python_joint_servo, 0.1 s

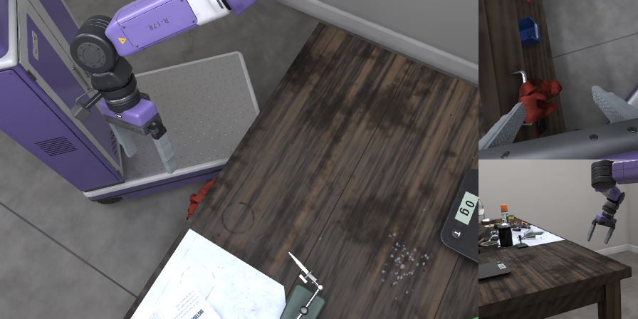R joints 80 91 111 105 119 76 122, 29 -497 866, 3 -41 -91, -70 64 -31, 110. Torso joints 413. Camera 169 -872 1618, 5 39 -92, 97 -24 -5
arm.servo_j([1.403, 1.584, 1.934, 1.825, 2.083, 1.319, 2.130])
arm.gripper.move(0.110)
torso.move(0.413)

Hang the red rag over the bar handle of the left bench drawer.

finish()
